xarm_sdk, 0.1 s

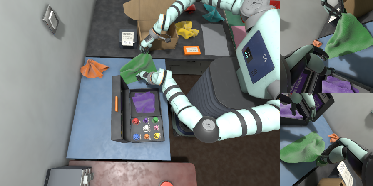R 549 -206 119, 3 1 -100, 92 40 3, 0, tips 12 30 105, 18 39 105, 5 41 104. L 560 -22 90, 7 0 -100, -79 61 -5, 36, tips 12 -15 105, 18 -63 105, 3 -63 105. Base. Camera 600 379 870, -2 -39 -92, -100 1 2
right.set_servo_cartesian([548.8, -206.4, 118.8, 178.3, -0.2, 113.4])
right.set_gripper_position(0)
right.move_thumb(12.2, 30.5, 105.0)
right.move_index(17.5, 39.5, 104.6)
right.move_middle(5.1, 40.9, 104.3)
left.set_servo_cartesian([560.0, -21.9, 89.5, -176.9, 2.2, -127.4])
left.set_gripper_position(379)
left.move_thumb(12.3, -14.7, 104.9)
left.move_index(17.6, -63.1, 105.0)
left.move_middle(3.1, -63.3, 104.8)
base.move(0.0, 0.0, 0.0)

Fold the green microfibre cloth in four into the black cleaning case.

right.set_servo_cartesian([529.1, -211.7, 125.2, 179.2, 0.1, 111.9])
right.move_thumb(15.5, 56.5, 93.0)
right.move_index(15.6, 22.8, 96.4)
right.move_middle(4.4, 35.1, 100.9)
left.set_servo_cartesian([553.2, -20.5, 91.0, -177.1, 1.2, -131.9])
left.set_gripper_position(380)
left.move_thumb(11.6, -14.5, 104.2)
left.move_middle(3.1, -63.4, 104.7)
